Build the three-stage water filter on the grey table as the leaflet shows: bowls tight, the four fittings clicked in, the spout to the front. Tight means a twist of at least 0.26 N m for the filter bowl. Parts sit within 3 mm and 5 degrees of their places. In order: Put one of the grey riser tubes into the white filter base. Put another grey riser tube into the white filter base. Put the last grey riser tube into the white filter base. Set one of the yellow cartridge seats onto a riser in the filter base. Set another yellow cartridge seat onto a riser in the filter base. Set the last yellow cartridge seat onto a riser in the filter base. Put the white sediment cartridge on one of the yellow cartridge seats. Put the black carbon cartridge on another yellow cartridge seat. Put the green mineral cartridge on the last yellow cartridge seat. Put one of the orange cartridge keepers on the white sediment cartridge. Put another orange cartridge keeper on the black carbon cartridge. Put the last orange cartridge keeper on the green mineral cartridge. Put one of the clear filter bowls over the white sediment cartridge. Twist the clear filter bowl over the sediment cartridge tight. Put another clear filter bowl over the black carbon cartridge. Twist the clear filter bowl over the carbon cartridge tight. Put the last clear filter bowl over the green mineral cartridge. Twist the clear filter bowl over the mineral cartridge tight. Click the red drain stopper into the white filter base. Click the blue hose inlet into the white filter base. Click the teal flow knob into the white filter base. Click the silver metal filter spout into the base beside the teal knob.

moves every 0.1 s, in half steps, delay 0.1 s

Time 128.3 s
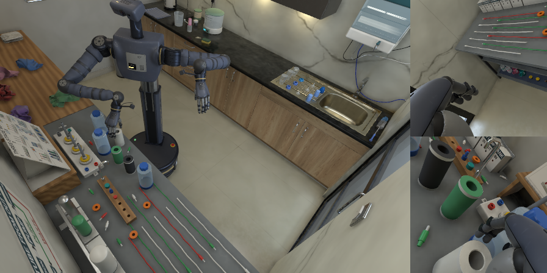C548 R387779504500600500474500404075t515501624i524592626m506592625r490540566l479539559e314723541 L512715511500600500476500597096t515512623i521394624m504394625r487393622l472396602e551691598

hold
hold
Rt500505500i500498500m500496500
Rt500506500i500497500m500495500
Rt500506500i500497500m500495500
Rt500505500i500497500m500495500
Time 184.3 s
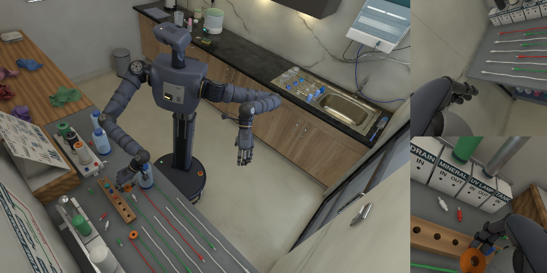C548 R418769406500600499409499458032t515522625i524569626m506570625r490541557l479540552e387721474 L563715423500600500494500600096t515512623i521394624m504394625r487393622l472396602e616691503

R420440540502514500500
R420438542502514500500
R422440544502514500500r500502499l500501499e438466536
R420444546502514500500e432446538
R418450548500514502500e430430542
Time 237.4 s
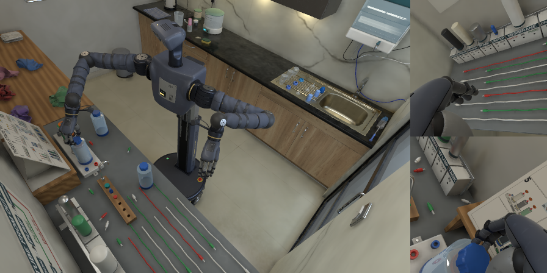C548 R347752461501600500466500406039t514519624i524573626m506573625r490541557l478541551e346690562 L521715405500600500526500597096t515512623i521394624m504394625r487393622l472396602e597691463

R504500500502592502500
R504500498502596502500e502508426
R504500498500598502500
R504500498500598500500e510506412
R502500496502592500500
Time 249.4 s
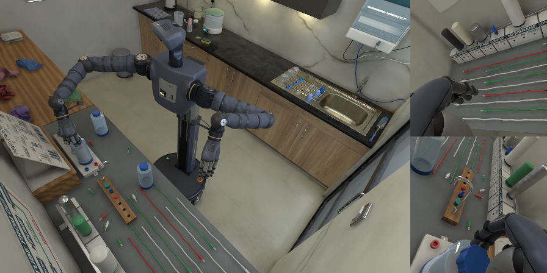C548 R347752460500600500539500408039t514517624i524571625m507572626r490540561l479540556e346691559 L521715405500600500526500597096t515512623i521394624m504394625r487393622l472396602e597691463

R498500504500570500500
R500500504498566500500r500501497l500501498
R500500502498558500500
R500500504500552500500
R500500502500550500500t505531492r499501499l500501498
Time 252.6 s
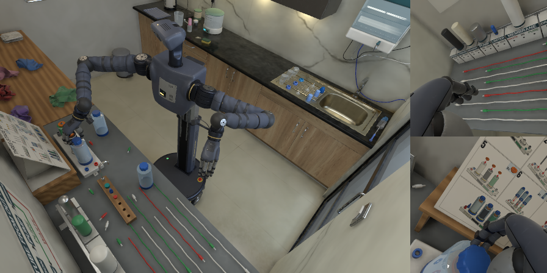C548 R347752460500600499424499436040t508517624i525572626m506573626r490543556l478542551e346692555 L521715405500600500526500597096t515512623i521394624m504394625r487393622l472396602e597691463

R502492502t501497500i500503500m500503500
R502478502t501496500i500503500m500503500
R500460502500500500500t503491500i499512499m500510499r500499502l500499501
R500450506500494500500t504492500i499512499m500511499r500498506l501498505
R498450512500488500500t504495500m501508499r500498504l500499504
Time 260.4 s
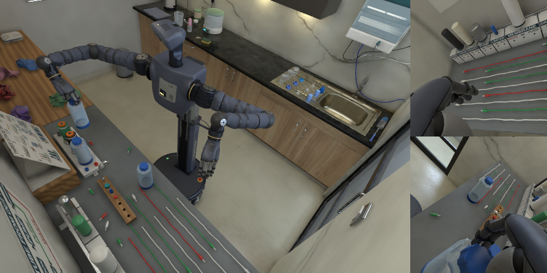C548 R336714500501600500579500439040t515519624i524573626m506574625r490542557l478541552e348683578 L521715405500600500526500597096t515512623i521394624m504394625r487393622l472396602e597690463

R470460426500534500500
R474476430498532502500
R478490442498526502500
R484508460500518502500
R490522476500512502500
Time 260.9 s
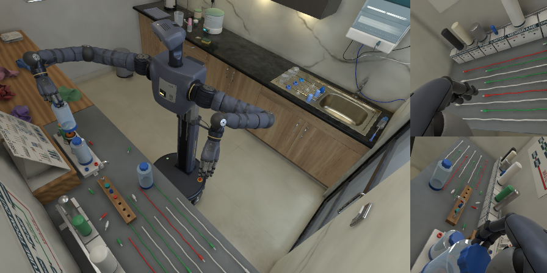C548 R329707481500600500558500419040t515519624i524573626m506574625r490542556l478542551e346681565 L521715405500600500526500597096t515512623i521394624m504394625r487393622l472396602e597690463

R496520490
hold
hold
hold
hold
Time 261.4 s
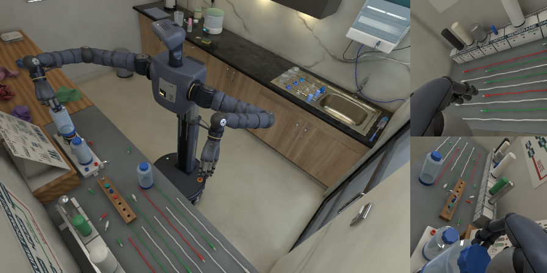C548 R328709479500600500556500417040t515519624i524573626m506574625r490542556l478542551e346682565 L521715405500600500526500597096t515512623i521394624m504394625r487393622l472396602e597690463

hold
hold
R502498500
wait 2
R504504500
R508510498
R506512500
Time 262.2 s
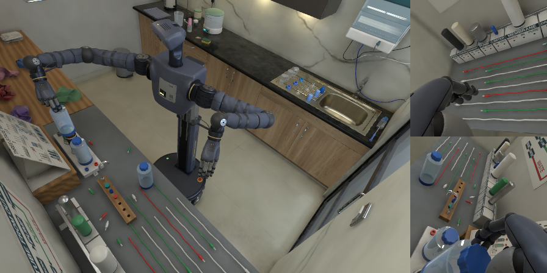C548 R329710479500600500556500417040t515519624i524573626m506574625r490542556l478542551e346683565 L521715405500600500526500597096t515512623i521394624m504394625r487393622l472396602e597690463

R502514500e502498508
R500514500
R500512500
R500518500
R500522502500496500500
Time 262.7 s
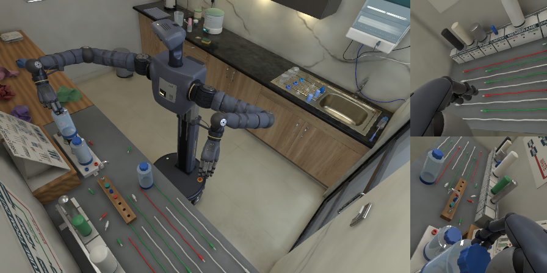C548 R329715479500600500556500417040t515519624i524573626m506574625r490542556l478542551e346683566 L521715405500600500526500597096t515512623i521394624m504394625r487393622l472396602e597690463

R500524502500486500500
R502526500498476500500
R502530500500472500500
R500530500500470500500
R500530500500470500500
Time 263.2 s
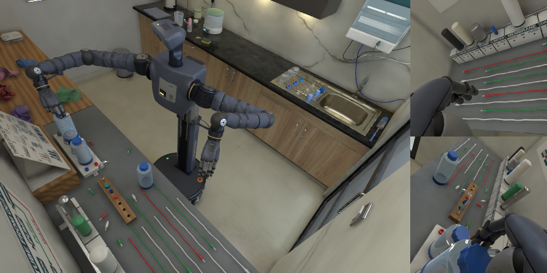C548 R330722479500600500570500429040t515519624i524573626m506574625r490542556l478542551e346686562 L521715405500600500526500597096t515512623i521394624m504394625r487393622l472396602e597690463

R502530500500470500500
R502530502500470500500
R500530502500470500500
R500530502502470500500
R500530500502470500500
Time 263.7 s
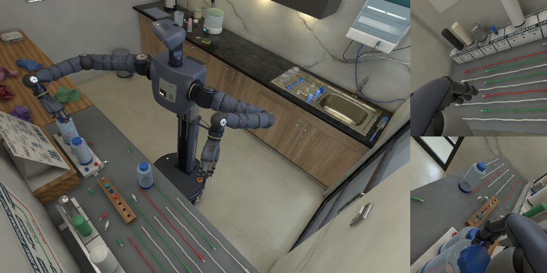C548 R330732480500600500589500455040t515519624i524573626m506574625r490542556l478542551e346690554 L521715405500600500526500597096t515512623i521394624m504394625r487393622l472396602e597690463

R500530500500470500500e502504468
R500530500500470500500e504502470
R500530500500470500500
R502530502500472500500
R502526502500476500500
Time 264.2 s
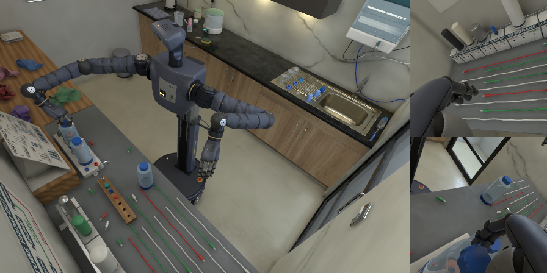C548 R329740480501600500598499479040t515519624i524573626m506574625r490542556l478542551e347692545 L521715405500600500526500597096t515512623i521394624m504394625r487393622l472396602e597691463

R500522500500482500500
R500522500
R500522502500498502500
R500518502
R500516500
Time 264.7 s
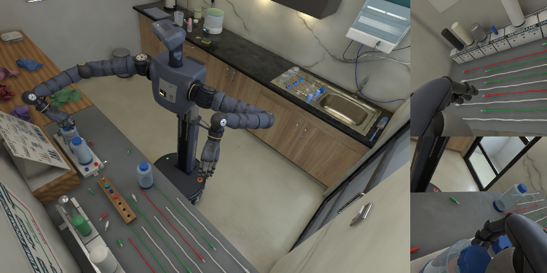C548 R329747480500600500600500490040t515519624i524573626m506574625r490542556l478542551e348694542 L521715405500600500526500597096t515512623i521394624m504394625r487393622l472396602e597691463

R500516500
R502514500
hold
R504502500
hold
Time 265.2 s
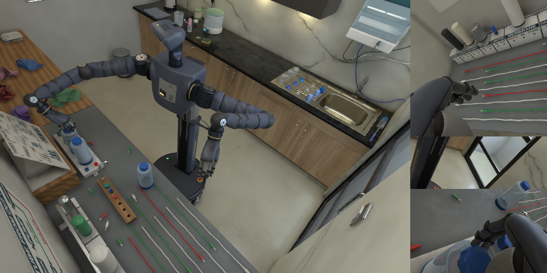C548 R329750480500600499599500490039t514518624i524571625m506573625r490542556l478542551e348696542 L521715405500600500526500597096t515512623i521394624m504394625r487393622l472396602e597691462

hold
R500502498502510498500t503529492i498489497m501489496r500501500
R498502498502526498500t503533491i498487497m501487496
R500502498500548500500t503533490i498486496
R500502498500566500500e492498572
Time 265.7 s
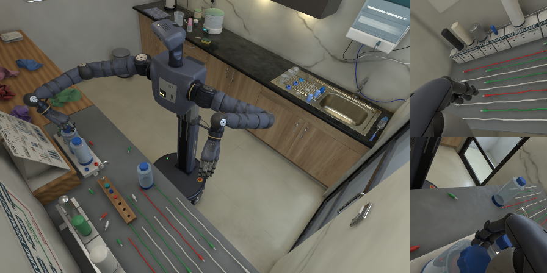C548 R329750479500600500597500476039t514518624i524572625m507573625r490543556l478542551e347696547 L521715405500600500526500597096t515512623i521394624m504394625r487393622l472396602e597691463

R500504500500586500500
R500504500500600500500
R500504500498602500500e506486604
R498504500498598500500
R498504500500590500500t505532490i497485496m499485495
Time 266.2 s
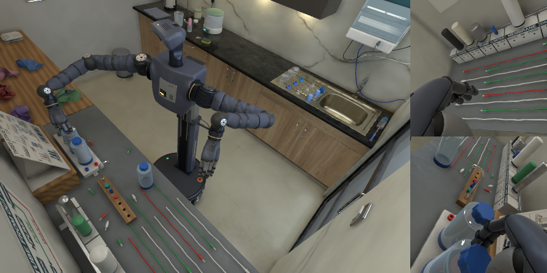C548 R329750479500600500545500411039t514519624i524572625m507574625r490543556l478542551e347693572 L521715405500600500526500597096t515512623i521394624m504394625r487393622l472396602e597691463

R498504500500578500500
R498504500500572500500
R498504500502572500500
R500504502502572500500
R500504502500572500500
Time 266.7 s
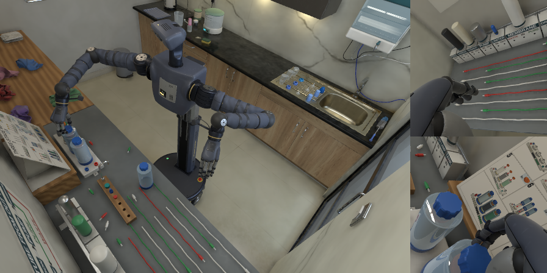C548 R329750479500600500474500403039t514520624i523573625m506574625r490543556l478542551e349691580 L521715405500600500526500597096t515512623i521394624m504394625r487393622l472396602e597691463

R498504502500578500500
R498504502502584500500
R498504502502590500500t505530491i498483496m500484495
R498504502502598500500
R500504502504606500500e488514412
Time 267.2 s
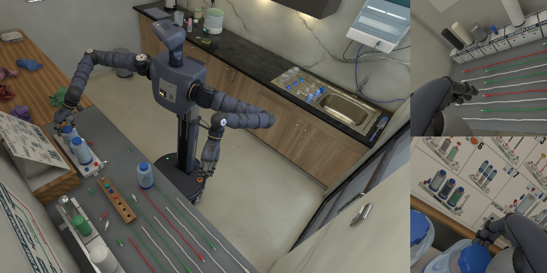C548 R329750479501600498409500458039t515520624i524573625m507574625r490543556l478542551e347694571 L521715405500600500526500597096t515512623i521394624m504394625r487393622l472396602e597691463

R500504502504608500500
R500502502504602500500e498512404
R500502502504586500500
R502502502504562500500
R502502504502530498500
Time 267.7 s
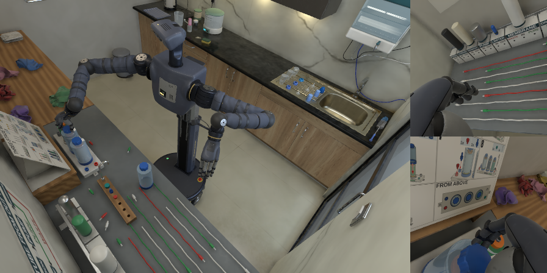C548 R329751479499600499408500540039t516520624i524573625m507574625r490543556l478542551e347697550 L521715404500600500526500597096t515512623i521394624m504394625r487393622l472396602e597690463

R502502504502508498500
hold
R502502502
R500498500500500500500
hold
Rt502531491
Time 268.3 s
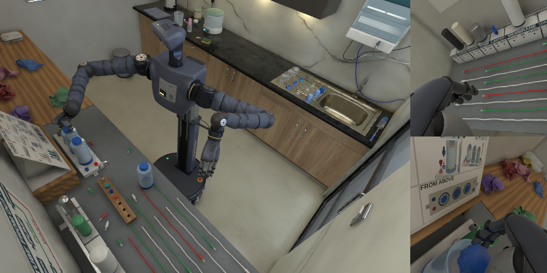C548 R329751479500600499410500543039t516520624i524573625m507574625r490543556l478542551e347697549 L521715405500600500526500597096t515512623i521394624m504394625r487393622l472396602e597690463

hold
R502500500t501522495i498488498m500489497
R502502502500498500500t500507499i499497499m500497499
R502504502502494498500t500499500i500501500m500501500
R502504502502490498500t500498500i500502500m500502500
R502502502500484500500t500497500i500503500m500503500
R500502500500466500500t499495500i500504500m500504500
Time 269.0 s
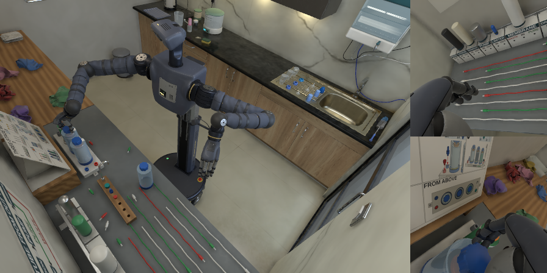C548 R329751479500600500407500536045t517517624i524577625m507577625r490543556l478542551e347697551 L521715405500600500526500597096t515512623i521394624m504394625r487393622l472396602e597690463

R500500500500446500500t499493500i500507500m500507500r500500503l500499501
R500500502500426500500t499495500i500505500m500505500r500499504l501498505
R500500502500410500500m500502500r500498507l500498504
R500498502498404500500t499500500l501499506e506480586
R500498502498402498500r500500503
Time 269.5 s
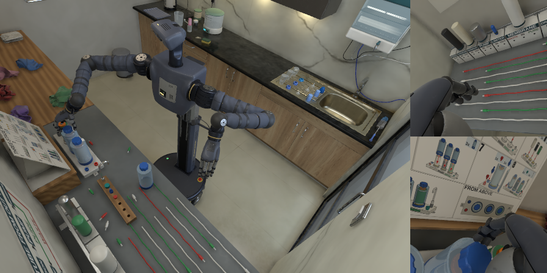C548 R329751479500600501406500465057t516511624i524583625m507583625r490541563l478540556e347694568 L521715405500600500526500597096t515512623i521394624m504394625r487393622l472396602e597690463

R498498500498404498500i500499500r500500502l501499504
R498498500498408500500r500500502l500500502
R498496500498416500500l500500501
R498498498498424500500r500499501
R498498498498428500500r500499501
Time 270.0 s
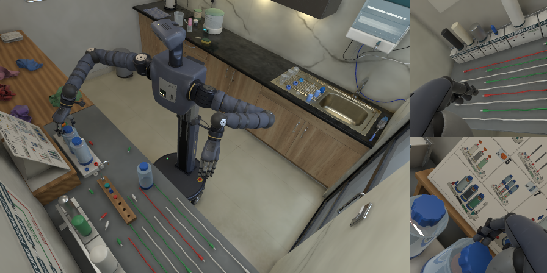C548 R329751479500600501463501407056t515511624i524582625m507583625r490541565l479539559e349691580 L521715405500600500526500597096t515512623i521394624m504394625r487393622l472396602e597690463

R498498500498430498500
R498498500498428498500
R500500500498424500500e492506468
R500500500500416500500
R500498498500410500500
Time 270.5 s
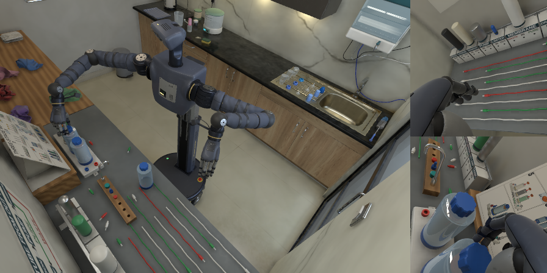C548 R329750479500600500542500409056t515511624i524582625m507583625r490540566l479539559e347693573 L521715405500600500526500597096t515512623i521394624m504394625r487393622l472396602e597691463

R502500498500406500500
R500500500500404500500
R500500500500402500500e500502396
R502498500500410500500
R500498500502426502500
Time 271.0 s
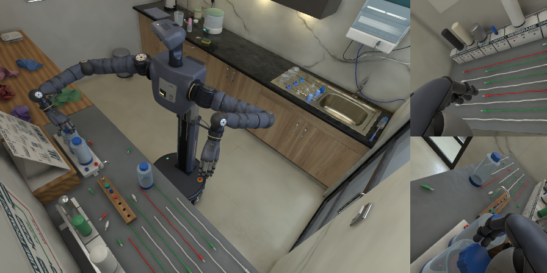C548 R329750479501600499594499467056t515511624i524582625m507583625r490540566l479539559e347696548 L521715405500600500526500597096t515512623i521394624m504394625r487393622l472396602e597690463

R500500500502448502500
R500498500502474500500
hold
hold
hold
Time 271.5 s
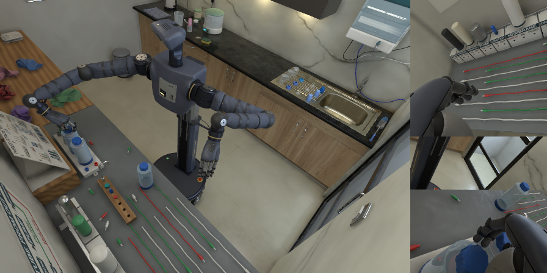C548 R329750479501600500600499490056t515511624i524582625m507583625r490540566l479539559e348696540 L521715405500600500526500597096t515512623i521394624m504394625r487393622l472396602e597690463

hold
R500502500
hold
hold
hold
R498500500500504502500t500505500i500495500m500495500
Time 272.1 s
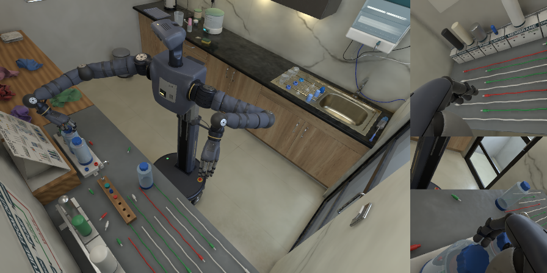C548 R329750479501600500600499490056t515511624i524582625m507583625r490540566l479539559e348696540 L521715405500600500526500597096t515512623i521394624m504394625r487393622l472396602e597690463

R500500500500506502500
R500500502500506500500t500505500i500495500m500495500
R500500500500506498500t500504500i500495500m500495500
R500500500500508500500t500504500i500495500m500495500
R500500500500512500500t500499500i500495500m500495500
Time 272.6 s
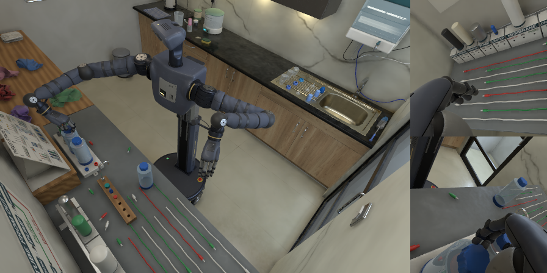C548 R329750479500600500599500483043t515517624i524575626m507575625r490540566l479539559e348696542 L521715405500600500526500597096t515512623i521394624m504394625r487393622l472396602e597690463

R500500500500528500500t500505499i499497499m499498499
R500500500500548500500t502518497i499492498m499493498r500500498l500500498e492496554
R498500502500572500500t504530493i498488497m499489496r500500497
R498500502498590500500t505532491i498486497m500487496r500500497l501500497
R500500502498596500500t505532491i498483496m500485495r500500497
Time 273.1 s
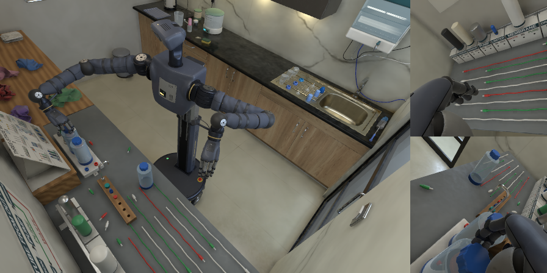C548 R328751479500600500576500435039t514519624i524574625m506573625r490540563l479539557e346696559 L521715405500600500526500597096t515512623i521394624m504394625r487393622l472396602e597690463

R502500502500596500500r500500497l501501498
R502500500500592500500r500500497l500500498e510478580
R502500500498586500500r500500497l500500498
R502500502498578500500
R502500500500574500500r500501497l500501498
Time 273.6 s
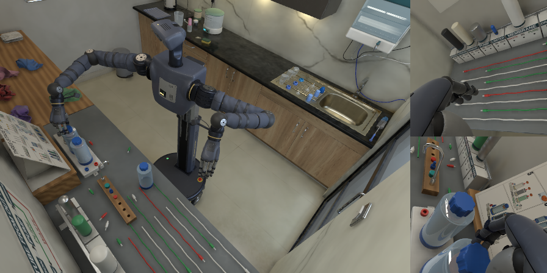C548 R328751479500600500503500400039t513519624i524574625m506573625r490540559l479540554e348692578 L521715405500600500526500597096t515512623i521394624m504394625r487393622l472396602e597691463

R502500500500574500500
R502500500500572502500
R502500500500572502500t506531491r499501499l500501498
R502500500500576500500
R502500500502586500500
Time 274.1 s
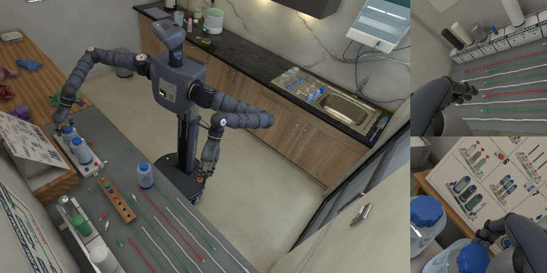C548 R328751479501600500432500427039t514519624i524574625m506573625r490541557l478541551e349691579 L521715405500600500526500597096t515512623i521394624m504394625r487393622l472396602e597690463

R502500498502594500500t507531491r500501499
R502500498502598502500
R502500498502598502500
R502500498502598502500e494512410
R502500498502594500500
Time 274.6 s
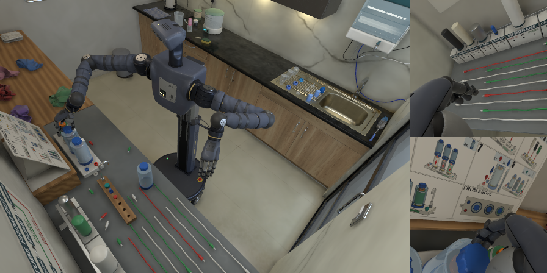C548 R329751480500600499400501510039t515519624i524574625m506573625r490542556l478541551e346695560 L521715405500600500526500597096t515512623i521394624m504394625r487393622l472396602e597690463

R502500498502578500500
R500500498502558500500
R500498498502530500500
hold
hold
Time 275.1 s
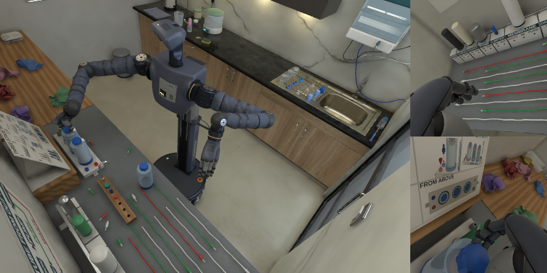C548 R329751480501600499410501543039t515519624i524574625m506573625r490542556l478541551e347698549 L521715405500600500526500597096t515512623i521394624m504394625r487393622l472396602e597691463

R500498498502498500500t503521495i498488498m500491498r500501500
R500500498502494500500t501505500i500497500m500498500r500501500
R500500498500492500500t500499500i500501500m500501500r500499500
R500500498500486500500t500498500i500502500m500502500r500499500
R500500498500468500500t500497500i500503500m500503500
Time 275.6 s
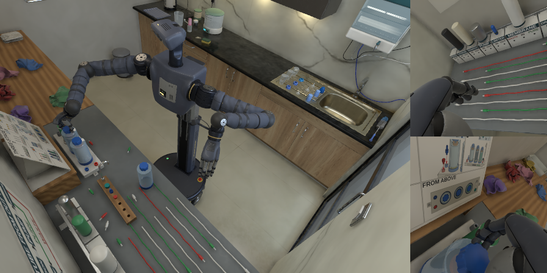C548 R329751479500600500406500534044t515517624i524576626m506576625r490542556l478541551e347698550 L521715405500600500526500597096t515512623i521394624m504394625r487393622l472396602e597690463

R500500498500448500500t500494500i500505500m500505500r500500501l500500501e496486544
R500500500500426500500t500493500i500507500m500508500r500500503l500499503
R500498502498410500500t500496500i500504500r500499504l501497504
R500500504498404500500m500503500r500499507l501498505
R500500502498404500500l500499503
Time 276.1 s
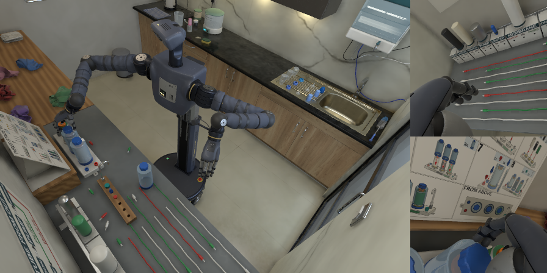C548 R329751479500600500409500458057t515510625i524582626m506583625r490541562l479539556e347694568 L521715405500600500526500597096t515512623i521394624m504394625r487393622l472396602e597690463

R500500502500404500500t500501500m500499500r500499504l500500502e510478566
R500500502500406500500r500500502l500500502
R498498500498416500500r500500502
R498500500498424498500l501500502
R498500502498428498500
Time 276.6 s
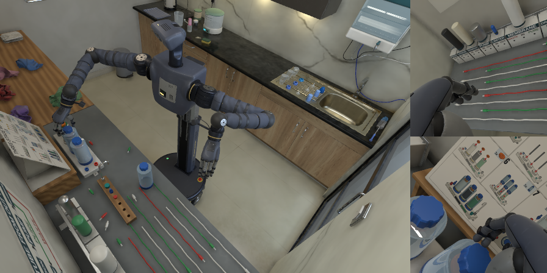C548 R329751479500600501462501408056t515511625i524582626m506583625r490540566l479539558e349691580 L521715405500600500526500597096t515512623i521394624m504394625r487393622l472396602e597691463

R498500500498428498500
R498500500498428500500l500500501
R500500500500424500500
R500500500500418500500
R500500498500412500500
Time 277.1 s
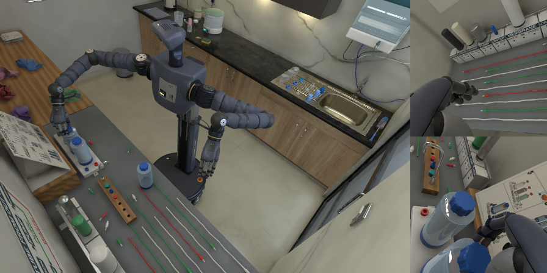C548 R329751479500600500532500405056t515511625i524582626m506583625r490540566l479539560e348694573 L521715405500600500526500597096t515512623i521394624m504394625r487393622l472396602e597691463

R500500498500406500500e492514420
R500500498500402500500
R500500500500402500500
R502500500500408500500e504496398
R502498500502424500500
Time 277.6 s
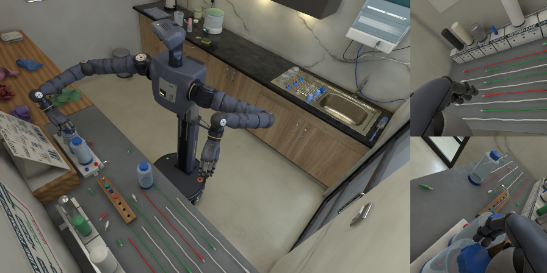C548 R329751479501600499594499466056t515511625i524582626m506583625r490540566l479539560e347696549 L521715405500600500526500597096t515512623i521394624m504394625r487393622l472396602e597690463

R500498500502446502500
R500500502502474502500
hold
hold
hold
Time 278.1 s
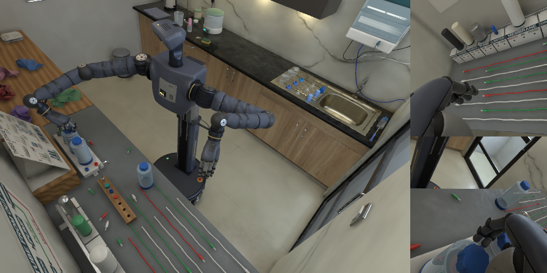C548 R329751479500600500599500490056t515511625i524582626m506583625r490540566l479539560e348696541 L521715405500600500526500597096t515512623i521394624m504394625r487393622l472396602e597690463

hold
R500500498500502500500t500502500i500498500m500497500
R500500500500504500500t500505500i500495500m500495500
R500500502500506500500m500495500
R500500502500508500500t500504500i500495500m500495500
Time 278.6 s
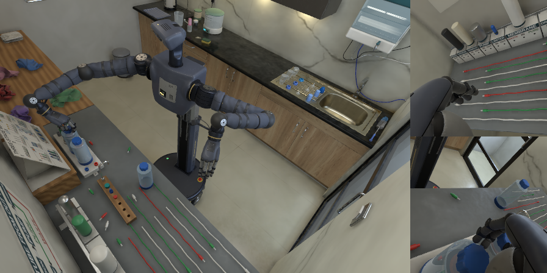C548 R329751479500600500599500486047t515515625i524578626m506578625r490540566l479539560e348696541 L521715405500600500526500597096t515512623i521394624m504394625r487393622l472396602e597690463

R500500500500508500500t500504500i500494500m500495500
R500500500500512500500t500504500i500494500m500495500
R500500500500528500500t500499500i500494500m500498500
R500500500500548500500t501507499i499497499m500497499l500500499
R498500500500572500500t502519496i498492498m500492497r500500497l500501498
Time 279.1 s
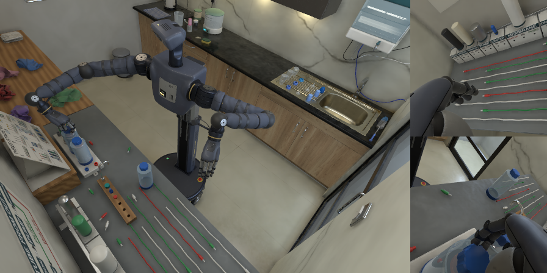C548 R329751479500600500593500464043t514516625i525573626m506574626r490540566l479539560e347696549 L521715405500600500526500597096t515512623i521394624m504394625r487393622l472396602e597690463

R498500502500590500500t503531492i498487497m500487496l501500497e496494598
R498500502498596500500t503532491i498485496m499486495r500500497l501501497
R500500502498596500500t504532491i498483496m499483495r500500497
R500500500500590500500t504531491r500500497l500500498
R500500500500584500500r500500497l500500498
